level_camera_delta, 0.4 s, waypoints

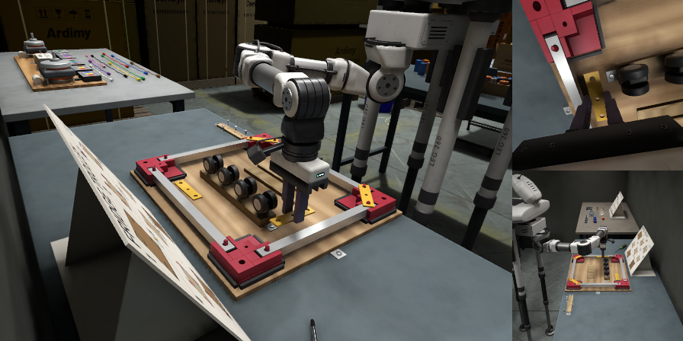R 89 369 563, 0 100 0, -56 0 83, 24. Base. Camera 420, 2 45 89, 100 -5 0

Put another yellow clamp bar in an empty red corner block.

R431482437500566501477
